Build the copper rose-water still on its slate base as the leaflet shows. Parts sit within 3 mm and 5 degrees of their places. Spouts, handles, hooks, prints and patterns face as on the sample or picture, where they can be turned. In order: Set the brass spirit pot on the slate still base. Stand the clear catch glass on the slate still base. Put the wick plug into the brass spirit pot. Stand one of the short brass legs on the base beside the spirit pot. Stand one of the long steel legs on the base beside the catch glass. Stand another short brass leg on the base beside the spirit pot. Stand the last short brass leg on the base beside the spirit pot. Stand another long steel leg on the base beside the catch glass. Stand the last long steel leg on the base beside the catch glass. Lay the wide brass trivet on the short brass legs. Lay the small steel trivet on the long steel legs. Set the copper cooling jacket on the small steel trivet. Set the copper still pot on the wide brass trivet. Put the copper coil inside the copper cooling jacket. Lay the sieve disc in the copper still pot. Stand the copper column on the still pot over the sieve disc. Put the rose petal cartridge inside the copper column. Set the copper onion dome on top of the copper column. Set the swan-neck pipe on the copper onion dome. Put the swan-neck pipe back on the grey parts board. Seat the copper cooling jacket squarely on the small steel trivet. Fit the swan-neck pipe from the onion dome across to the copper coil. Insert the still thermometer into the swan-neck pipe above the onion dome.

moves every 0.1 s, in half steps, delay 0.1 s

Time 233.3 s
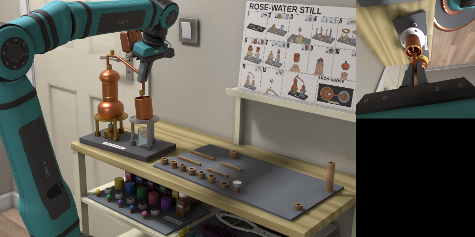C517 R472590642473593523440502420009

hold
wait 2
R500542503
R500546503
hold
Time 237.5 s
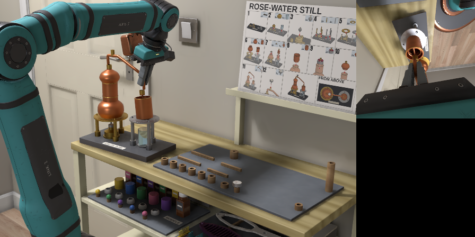C517 R472593643473594521440501420008

R499498498
hold
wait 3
R499498498500500500512
hold
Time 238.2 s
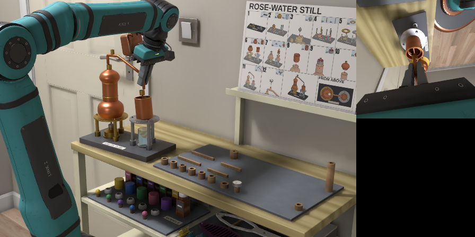C517 R472593643473594521440501420008

hold
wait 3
R499484498
R499470498
R499454498
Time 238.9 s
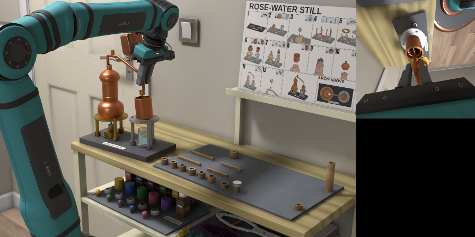C517 R472592643473594521440501420020

R499446498
R499444498
R499448498499500498500
R500460497495500494500
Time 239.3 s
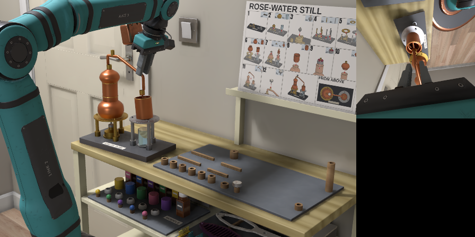C517 R472584643473594521440501420020

R500474497489502488480
R504488495485502484500
R504498492486502481500
R506508491482500476500
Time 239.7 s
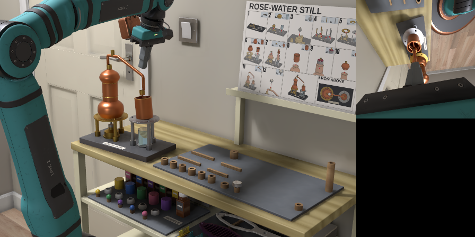C517 R472579643479597516440500420000

R507512490479502473500
R506514491479502473500
R505512494482502476500
R504512495487500483500
